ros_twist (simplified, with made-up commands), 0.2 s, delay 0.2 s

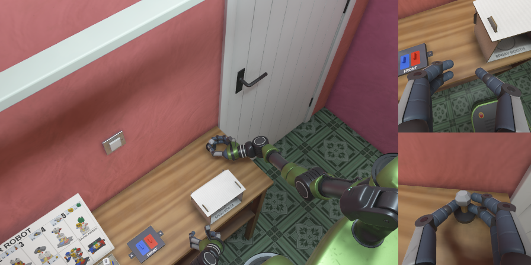R 762 -155 816, 89 29 -35, 31 -95 0, 18, tips 0 -19 145, 12 20 147, -12 13 147. L 429 157 878, 70 -10 -71, -30 -94 -17, 40, tips 0 29 145, 12 -28 147, -12 -28 146. Base. Camera 9 460 2400, 44 -32 -84, -59 -81 -1

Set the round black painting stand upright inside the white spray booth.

right_twist: {linear: {x: -0.075, y: -0.016, z: 0.071}, angular: {x: 0.00, y: 0.01, z: 0.04}}
right_gripper: {position: 0.011}
right_thumb: {thumb_x: 0.000, thumb_y: 0.000, thumb_z: 0.000}
right_index: {index_x: 0.000, index_y: -0.005, index_z: 0.000}
right_middle: {middle_x: 0.000, middle_y: 0.000, middle_z: 0.000}
left_twist: {linear: {x: 0.000, y: 0.000, z: 0.000}, angular: {x: 0.00, y: 0.00, z: 0.00}}
left_gripper: {position: 0.041}
left_thumb: {thumb_x: 0.000, thumb_y: 0.000, thumb_z: 0.000}
left_index: {index_x: 0.000, index_y: 0.000, index_z: 0.000}
left_middle: {middle_x: 0.000, middle_y: 0.000, middle_z: 0.000}
cmd_vel: {linear: {x: 0.000, y: 0.000}, angular: {z: 0.00}}
